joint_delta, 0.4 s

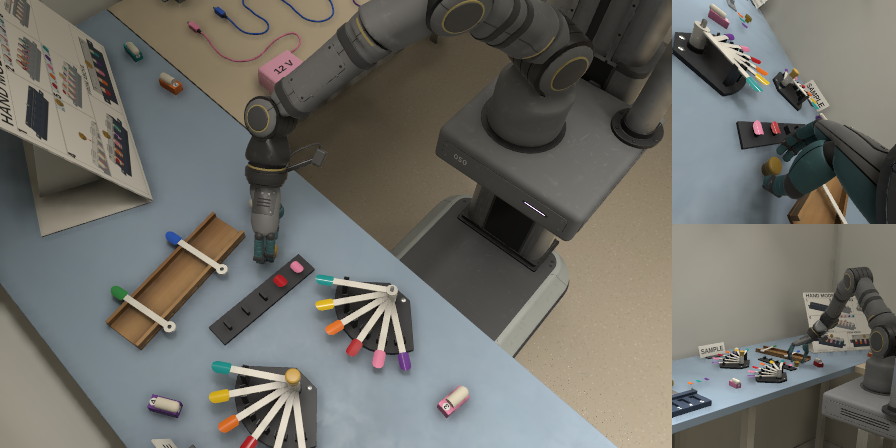R joints 24 44 -11 92 67 48 -113, 527 -169 827, 5 3 -100, 84 54 5, 31, tips 12 17 104, 17 61 105, 3 61 105. Torso joints 515. Base. Camera 848 254 1717, -40 -35 -84, -67 74 1

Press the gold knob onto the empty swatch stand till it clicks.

R503508504499506495491499t500500500i500500500m500500500 B500500500
